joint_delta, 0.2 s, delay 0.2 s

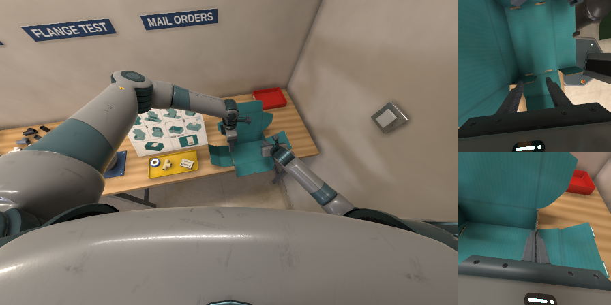R joints 6 30 -38 100 1 -45 37, 596 -204 37, 72 15 -68, 21 -98 0, 2. L joints 74 11 -113 84 79 -63 -1, 544 2 90, -7 -2 -100, -98 -20 7, 62. Torso joints 927. Base. Head 1 63. Camera 116 0 832, 46 1 -89, 2 -100 0

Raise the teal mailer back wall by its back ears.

R505500496495511495497520 L496499500493502501496501 T499
